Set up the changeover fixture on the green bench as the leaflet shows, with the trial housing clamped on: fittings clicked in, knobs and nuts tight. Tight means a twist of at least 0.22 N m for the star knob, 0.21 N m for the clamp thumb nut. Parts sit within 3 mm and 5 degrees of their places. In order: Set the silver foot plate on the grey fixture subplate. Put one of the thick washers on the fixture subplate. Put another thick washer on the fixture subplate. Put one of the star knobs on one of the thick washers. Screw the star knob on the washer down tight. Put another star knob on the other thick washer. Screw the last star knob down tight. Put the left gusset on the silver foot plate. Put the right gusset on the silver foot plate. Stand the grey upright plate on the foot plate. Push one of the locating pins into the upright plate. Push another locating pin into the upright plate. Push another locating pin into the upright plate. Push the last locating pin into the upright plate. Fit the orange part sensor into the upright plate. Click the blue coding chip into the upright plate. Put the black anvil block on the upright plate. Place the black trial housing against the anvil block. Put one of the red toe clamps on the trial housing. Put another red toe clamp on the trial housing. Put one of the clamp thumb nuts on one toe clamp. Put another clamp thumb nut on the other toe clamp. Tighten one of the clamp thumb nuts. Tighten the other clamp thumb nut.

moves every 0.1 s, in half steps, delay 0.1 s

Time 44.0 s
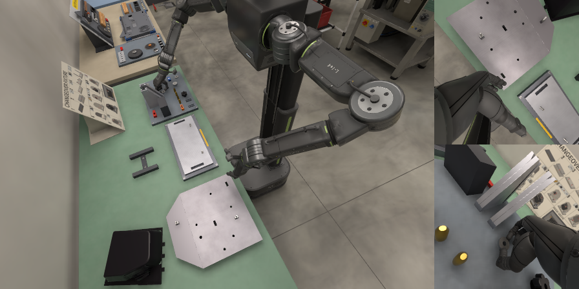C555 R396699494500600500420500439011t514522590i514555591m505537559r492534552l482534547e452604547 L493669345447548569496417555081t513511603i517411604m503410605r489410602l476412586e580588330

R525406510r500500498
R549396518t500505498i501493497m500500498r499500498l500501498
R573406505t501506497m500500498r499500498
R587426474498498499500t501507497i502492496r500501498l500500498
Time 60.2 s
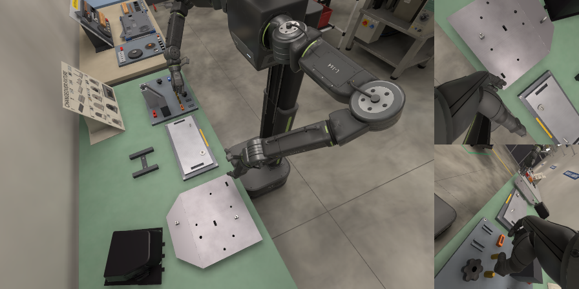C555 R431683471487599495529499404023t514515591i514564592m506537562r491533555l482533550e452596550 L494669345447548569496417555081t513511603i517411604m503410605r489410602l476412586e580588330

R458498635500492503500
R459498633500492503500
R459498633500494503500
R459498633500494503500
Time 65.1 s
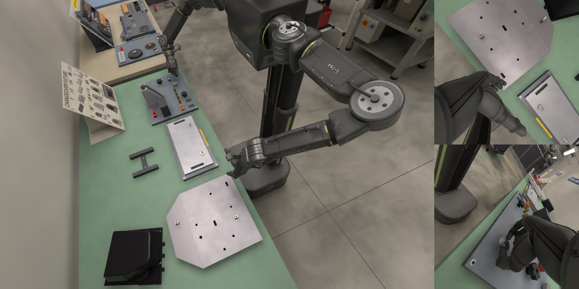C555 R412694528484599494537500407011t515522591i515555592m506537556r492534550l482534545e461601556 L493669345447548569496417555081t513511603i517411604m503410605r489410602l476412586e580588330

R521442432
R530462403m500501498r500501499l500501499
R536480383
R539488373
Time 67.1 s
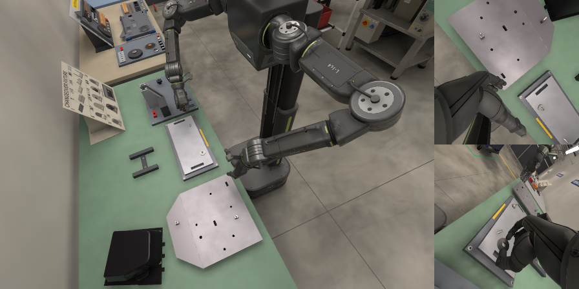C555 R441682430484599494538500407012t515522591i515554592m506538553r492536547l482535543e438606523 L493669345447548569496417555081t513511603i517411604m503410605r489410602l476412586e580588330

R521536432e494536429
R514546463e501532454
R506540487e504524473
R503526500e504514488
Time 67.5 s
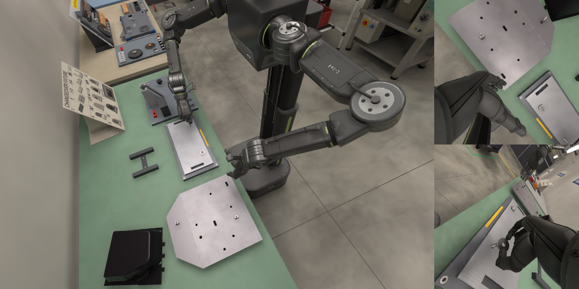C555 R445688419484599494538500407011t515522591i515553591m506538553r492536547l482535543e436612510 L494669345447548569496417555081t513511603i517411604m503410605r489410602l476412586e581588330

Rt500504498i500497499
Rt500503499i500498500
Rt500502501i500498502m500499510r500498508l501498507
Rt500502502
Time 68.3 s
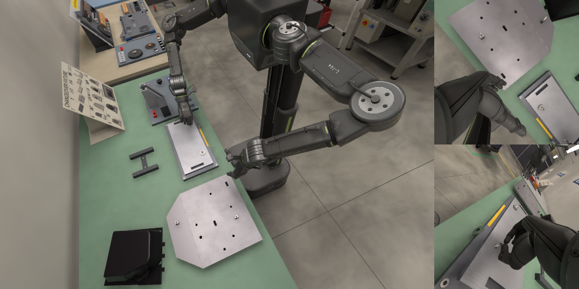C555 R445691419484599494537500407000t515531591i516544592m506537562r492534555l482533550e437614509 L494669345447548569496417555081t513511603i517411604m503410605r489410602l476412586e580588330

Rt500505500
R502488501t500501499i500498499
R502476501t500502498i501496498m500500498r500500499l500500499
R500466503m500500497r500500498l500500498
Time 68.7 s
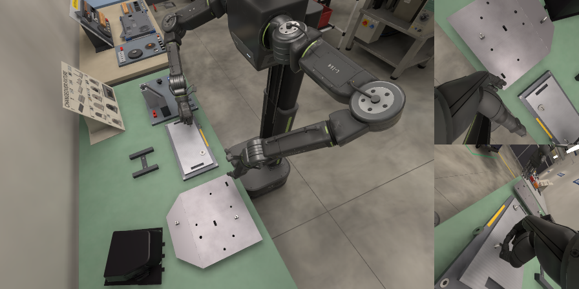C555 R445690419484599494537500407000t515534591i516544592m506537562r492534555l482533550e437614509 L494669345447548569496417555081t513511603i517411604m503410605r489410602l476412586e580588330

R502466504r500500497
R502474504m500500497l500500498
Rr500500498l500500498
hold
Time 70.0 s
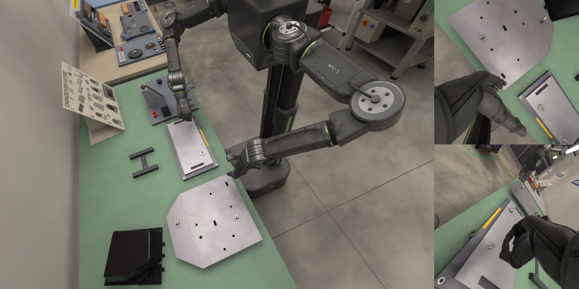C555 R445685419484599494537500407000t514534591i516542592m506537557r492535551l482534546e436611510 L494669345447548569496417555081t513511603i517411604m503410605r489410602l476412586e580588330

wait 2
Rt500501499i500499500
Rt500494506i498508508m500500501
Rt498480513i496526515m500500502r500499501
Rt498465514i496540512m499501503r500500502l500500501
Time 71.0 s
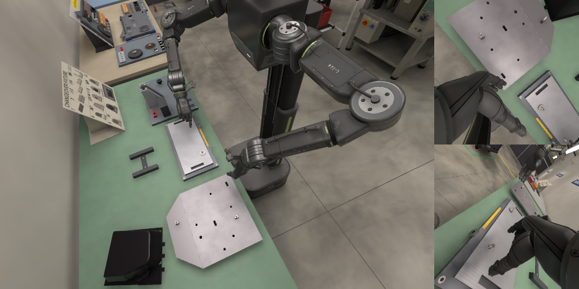C555 R445685419484599494537500407056t513493604i512585605m505537561r492534554l482533549e436611510 L494669345447548569496417555081t513511603i517411604m503410605r489410602l476412586e580588330

Rr500500501
Rt500499500
Rr500499501
hold
hold
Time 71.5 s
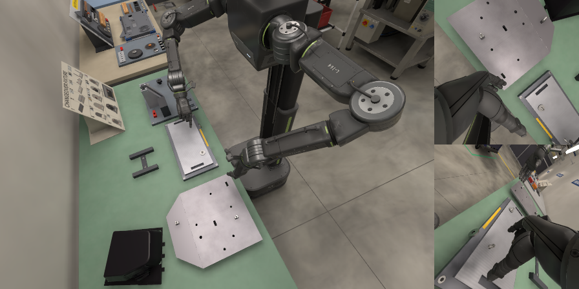C555 R445685419484599494537500407060t513489603i512586605m505537562r492534555l482533550e436611510 L494669345447548569496417555081t513511603i517411604m503410605r489410602l476412586e580588330

R505498503498506499500t500505501i500495500
R507498505496514495500t500510501i500489500
R508498506493524493500t500512501i500489500
R511500505491532489500t500513500
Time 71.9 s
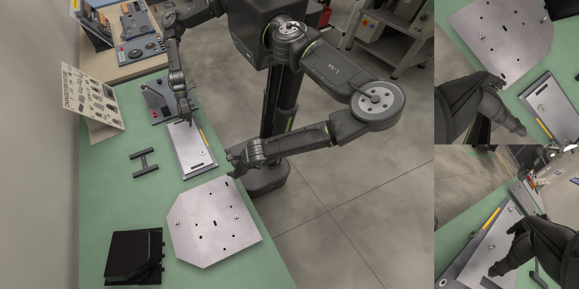C555 R445684419486599493533498406048t513496604i512577607m505537562r492534556l482533550e436612511 L494669345447548569496417555081t513511603i517411604m503410605r489410602l476412586e580588330

R513500506491536489500t500512500i500493499
R513500506489538487500t500513500i500489500
R513498506488538489500t500512500i500488500
R513500506488538489500t500510500i500488500
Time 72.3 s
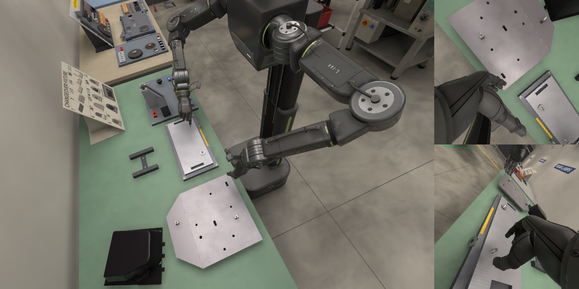C555 R447685420491599491513492401027t513511604i512566605m505537562r492534556l482533550e440618516 L494669345447548569496417555081t513511603i517411604m503410605r489410602l476412586e580588330

R513500506488538489500t500508500
R510500507488540489500t500509500i500495500
R511500505489540487500t500499500
R513498506489538487500t500504499i501492499m500500499r500500499l501500499
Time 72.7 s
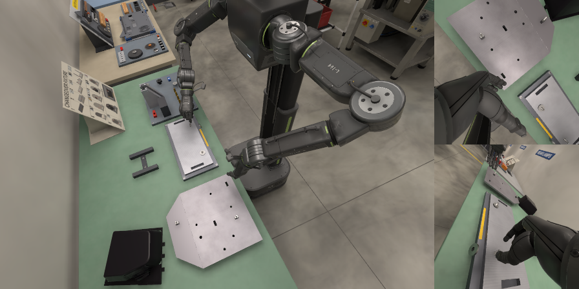C555 R449685420495599486490485402012t513522605i513557605m505537562r492534556l482533550e446626521 L494669345447548569496417555081t513511603i517411604m503410605r489410602l476412586e580588330

R511498508491538489500t500503500i500497500m501500500r499500500l501500500
R511498508490538490500t500504499i500497499m500500499
R511500508488538489500t500500501i500502500m500500501
R513500506488538489500t500501500i500501500e541538512
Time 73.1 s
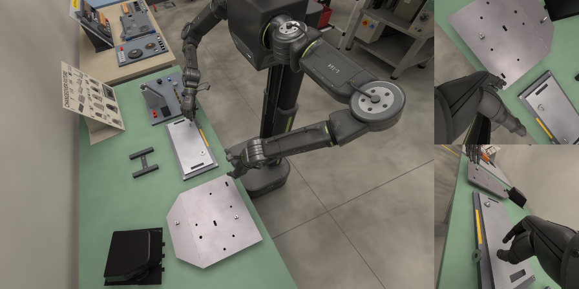C555 R451684421498598481468482407007t513525604i513552605m505537562r491533556l482533550e453633525 L494669345447548569496417555081t513511603i517411604m503410605r489410602l476412586e580588330

R513500506488540489500r501500500e540536509
R513500506491540489500e543536506
R514500505489538487500e547536504
R513500506489538487500e548536502
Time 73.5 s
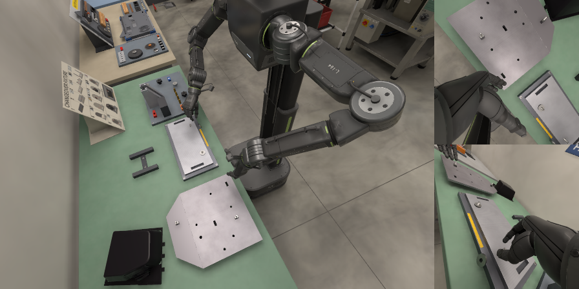C555 R453684421500597476446479418008t513525604i513553605m505537563r492534556l482533550e460639527 L494669345447548569496417555081t513511603i517411604m503410605r489410602l476412586e580588330

R513500506488538489500e548534502
R514500508490538490500
R514500508491538489500
R514500508491538489500
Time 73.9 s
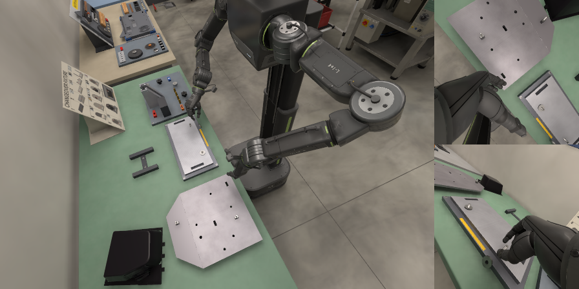C555 R455684422501595470429479433007t513525604i513553605m505537563r492534556l482533550e468645527 L494669345447548569496417555081t513511603i517411604m503410605r489410602l476412586e580588330

R513498506491540489500
R513502506490538490500
R511512505491532491500
R509522504493524493500
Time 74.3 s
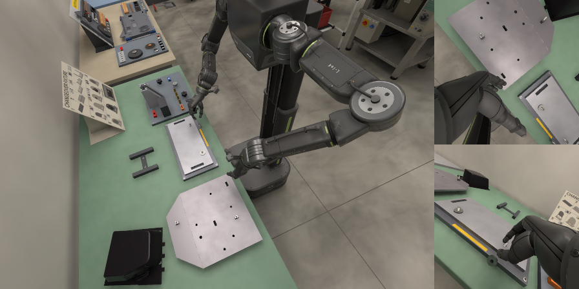C555 R457684422500593464414481452007t513525604i513553605m505537563r492534556l482533550e476650526 L494669345447548569496417555081t513511603i517411604m503410605r489410602l476412586e580588330

R507532505
R505536503
R502528504
R500514503500502500500
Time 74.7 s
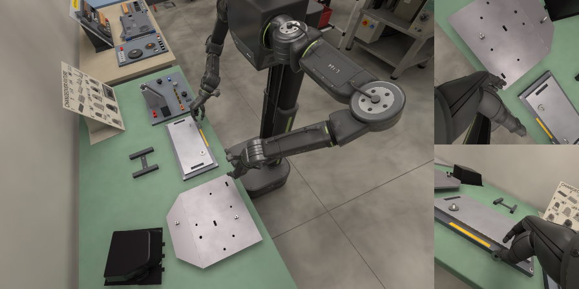C555 R457690423500593462410483459007t513525604i513553605m505537563r492534556l482533550e481653525 L494669345447548569496417555081t513511603i517411604m503410605r489410602l476412586e580588330

R500504503
hold
hold
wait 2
R500508503499498502500e494498501
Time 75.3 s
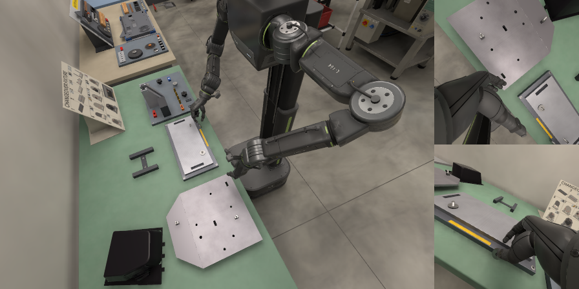C555 R457691423499593462410483460007t513525604i513553605m505537563r492534556l482533550e482653525 L494669345447548569496417555081t513511603i517411604m503410605r489410602l476412586e580588330

R500518503
R499524504499496502500
R500526503
R500522503
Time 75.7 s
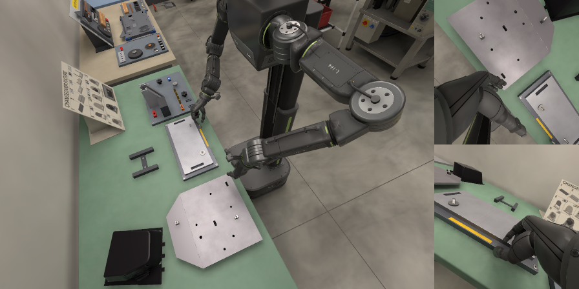C555 R457694423499593462411482459007t513525604i513553605m505537563r492534556l482533550e482653525 L494669345447548569496417555081t513511603i517411604m503410605r489410602l476412586e580588330

R500518503t500502500i500499500
R502514504t500504500i500496500
R504510505t500504500
R507504505t500504500i500496500
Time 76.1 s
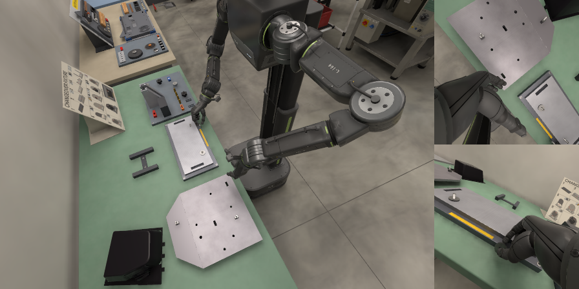C555 R457697423499593462411482458004t513527604i513551605m505537563r492534556l482533550e483653525 L494669345447548569496417555081t513511603i517411604m503410605r489410602l476412586e580588330

R507502505t499504500i500496500
R507500505t500504500i501496500
Rt500504500i501495500
Rt500504500i501494500
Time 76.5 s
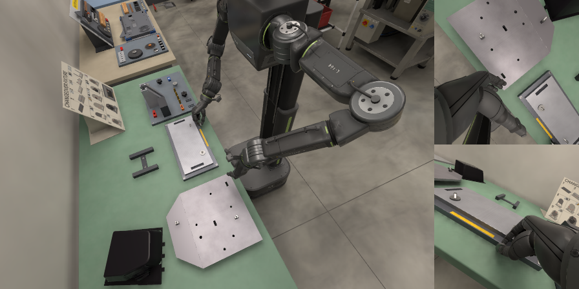C555 R458697423499592462411482458000t513532604i514548606m505537563r492534556l482533550e483654525 L494669345447548569496417555081t513511603i517411604m503410605r489410602l476412586e580588330

hold
Rt501505498i501493497m500500499
Rt501510496i502488495m500500497r500500498l500500498
Rt502514494i503484493
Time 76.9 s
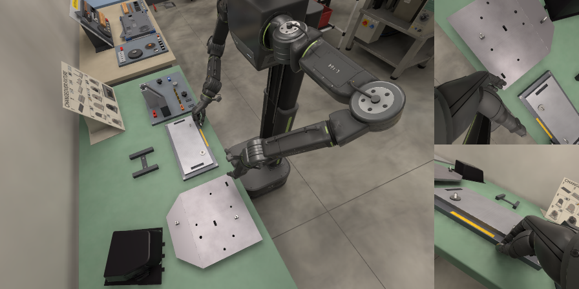C555 R458697423499592462411482458000t513533605i514546606m505537562r492534556l482533550e484654525 L494669345447548569496417555081t513511603i517411604m503410605r489410602l476412586e580588330

Ri502486493m500500497r500500497
Rt502514494i503485493m500500497l500500498
Rt501510496i502490496r500500498
R500494503t501506498i501494498m500500497r500500498l500500498
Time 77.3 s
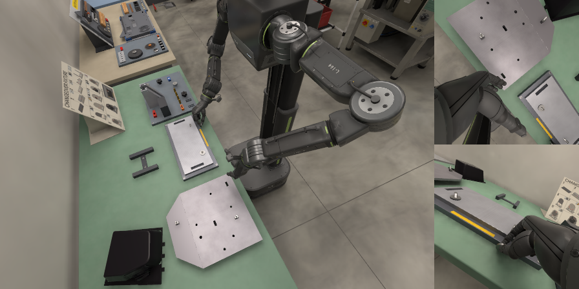C555 R458698423499593462411482458000t512534604i514545605m505537558r492533553l482533547e484654525 L494669345447548569496417555081t513511603i517411604m503410605r489410602l476412586e580588330

R500486503r499500498l500501498
R500474503m500500498r499500498
R500462503m500501498r500501498
R500452500498498503500
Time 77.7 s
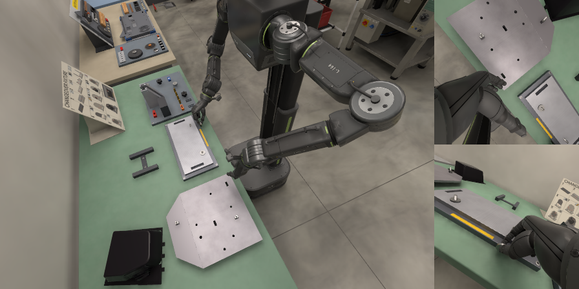C555 R458695423499592462411482458000t512533604i514546605m505537556r491533550l482534545e483653526 L494669345447548569496417555081t513511603i517411604m503410605r489410602l476412586e580588330

R496444495495496507500e483492503
R489452487490494515500e487494501
R481468479484492526500e494498498
R476486471480488532500
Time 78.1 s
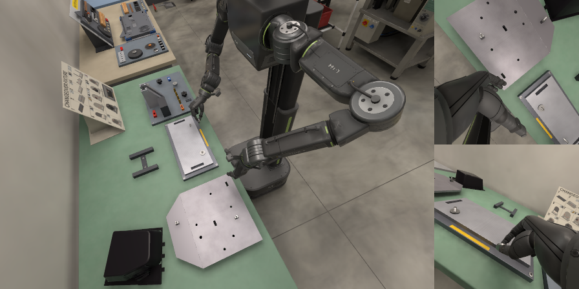C555 R457687421496591459413476457000t512533604i514546605m505538555r492534549l482534545e481652526 L494669345447548569496417555081t513511603i517411604m503410605r489410602l476412586e580588330

R474494467476486537500t501507498i501492498r499501499
R473498466475486539500t502509497i502491497l500501499
R471498465475486539500t502510496i502489496m500500499
R471500465477486540500t502512496i502488495r500501499l500501499
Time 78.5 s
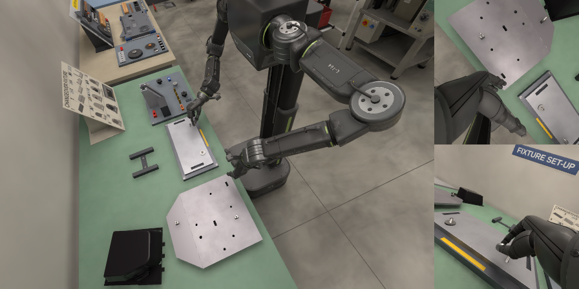C555 R451685415481582447423454455000t512533604i514545606m505538554r491535548l482535544e482653525 L494669345447548569496417555081t513511603i517411604m503410605r489410602l476412586e580588330

R471500465477486540500t502514495i502487495m500500499r500501499l500500499
R475504470479486537500t502515494i502486494m500500499r500501499e538522468
R480512476482488529500
R489522485489492519500t503514494
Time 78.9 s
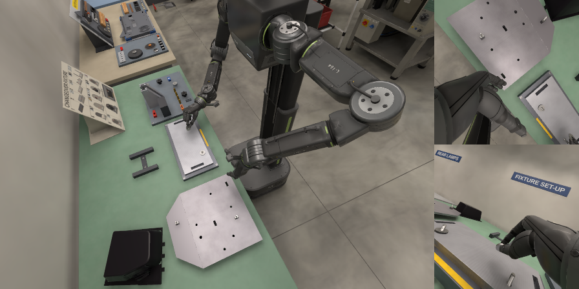C555 R446685409469569435440433457000t512534604i514545606m505538553r491536547l482535543e488657520 L494669345447548569496417555081t513511603i517411604m503410605r489410602l476412586e580588330

R496532492
R500530500498498503500
Rt503510497i502490496
Rt502506499i501494498
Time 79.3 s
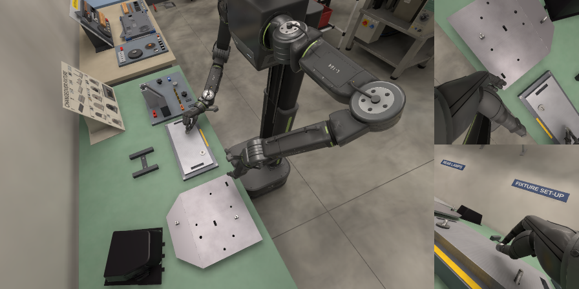C555 R445690407467565432445428458000t512534604i514545606m505538553r491536547l482535543e491659517 L494669345447548569496417555081t513511603i517411604m503410605r489410602l476412586e580588330

Rt502506498m500500501
Rr500499501l501500501
hold
hold
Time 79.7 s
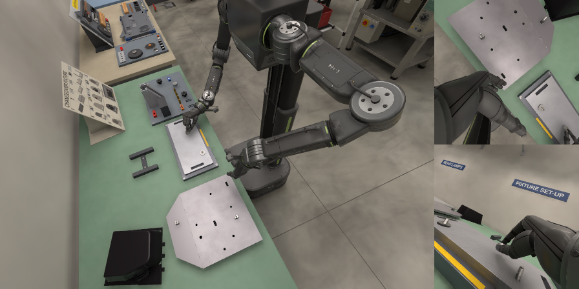C555 R445690407467565431445428458000t513533604i514546606m505538554r491536548l482535543e490659517 L494669345447548569496417555081t513511603i517411604m503410605r489410602l476412586e580588330

hold
R502502501
R502506501t501505498i501495498
R500508503t500502500i500498500
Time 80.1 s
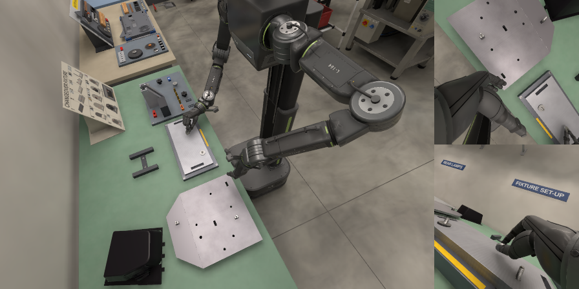C555 R445690407467565431445428458000t513533604i514546606m505538554r491535548l482535544e490659516 L494669345447548569496417555081t513511603i517411604m503410605r489410602l476412586e580588330

R500508503t500499500i500501500
Rt500499500i500501500
Rt500498500i500501499
R505500506t500498500i499504500
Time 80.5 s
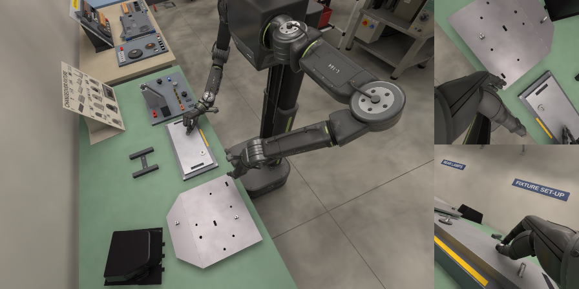C555 R445692407467565432445428458000t512531605i514545606m505538554r491535548l482535544e490659516 L494669345447548569496417555081t513511603i517411604m503410605r489410602l476412586e580588330

R511500508t500496499i499508499m500500501r500500501l500500501
R516498512t501495499i499510498m500499504r500500503l500498502
R518496513t500497500i499506499m500499506l500499502
R518494513i500503500m500500503r500500503
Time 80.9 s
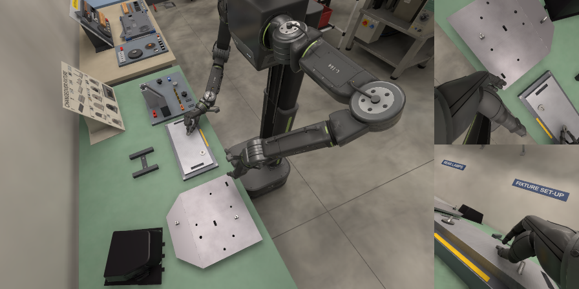C555 R446692408467565432445428458005t513527604i513552605m505537556r492535550l482534545e491659517 L494669345447548569496417555081t513511603i517411604m503410605r489410602l476412586e580588330

R516488512i500499501m500500502r500500503l501499503
R515470510m500500502r500500502
R513452509i500499500r500500502
R511440505m500500502l500500502
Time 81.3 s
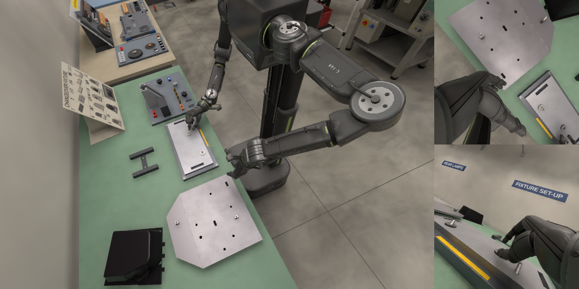C555 R449689409467565432445428458006t512526604i513552606m506537560r492535553l482533548e493658519 L494669345447548569496417555081t513511603i517411604m503410605r489410602l476412586e580588330

R511444505m500500502
R507460505r500499501
hold
hold
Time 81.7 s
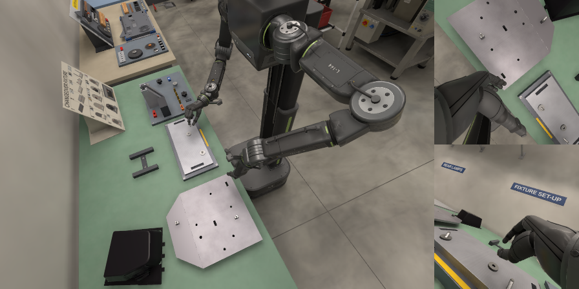C555 R450681410467565432445428458006t512526604i513552605m506537562r492535555l482533550e494658522 L494669345447548569496417555081t513511603i517411604m503410605r489410602l476412586e580588330

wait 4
Rt500499500i499502500
Rt500492502i499511502
Rt500479502i499524501
Rt500469500i500531499
